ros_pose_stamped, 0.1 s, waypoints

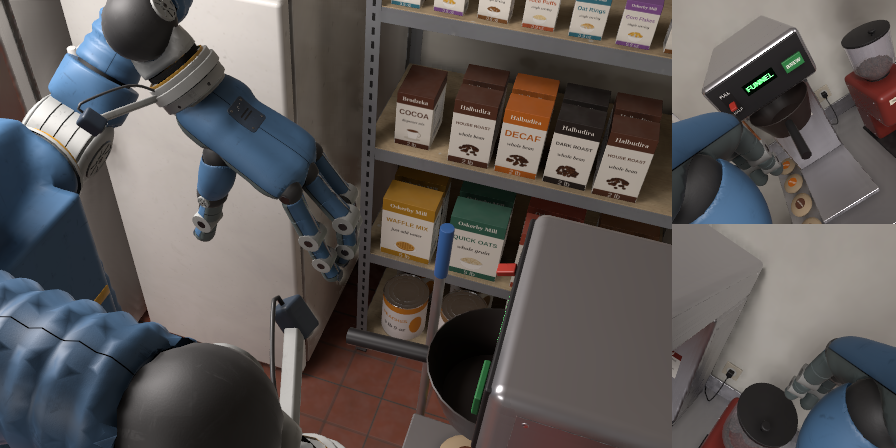R 785 -269 1628, 0 0 -100, 100 0 0, 154, tips 26 -17 196, 37 167 199, 7 168 200, -22 168 194. L 455 146 1539, 1 1 -100, -100 -1 -1, 154, tips 26 17 196, 37 -167 198, 7 -168 200, -22 -169 194. Camera 773 -449 2232, -25 67 -70, 94 35 0
right_pose: {position: {x: 0.7848, y: -0.2691, z: 1.6282}, orientation: {x: -0.707, y: -0.707, z: 0.002, w: 0.000}}
right_gripper: {position: 0.1536}
right_thumb: {thumb_x: 0.0263, thumb_y: -0.0173, thumb_z: 0.1964}
right_index: {index_x: 0.0371, index_y: 0.1670, index_z: 0.1985}
right_middle: {middle_x: 0.0070, middle_y: 0.1678, middle_z: 0.1996}
right_ring: {ring_x: -0.0221, ring_y: 0.1684, ring_z: 0.1937}
left_pose: {position: {x: 0.4550, y: 0.1460, z: 1.5387}, orientation: {x: -0.709, y: 0.705, z: -0.002, w: 0.008}}
left_gripper: {position: 0.1536}
left_thumb: {thumb_x: 0.0265, thumb_y: 0.0174, thumb_z: 0.1964}
left_index: {index_x: 0.0370, index_y: -0.1671, index_z: 0.1985}
left_middle: {middle_x: 0.0070, middle_y: -0.1677, middle_z: 0.1996}
left_ring: {ring_x: -0.0220, ring_y: -0.1685, ring_z: 0.1937}

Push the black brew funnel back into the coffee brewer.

right_pose: {position: {x: 0.7847, y: -0.2695, z: 1.6280}, orientation: {x: -0.707, y: -0.707, z: 0.001, w: 0.000}}
left_pose: {position: {x: 0.4214, y: 0.0953, z: 1.4754}, orientation: {x: -0.707, y: 0.707, z: 0.000, w: 0.000}}
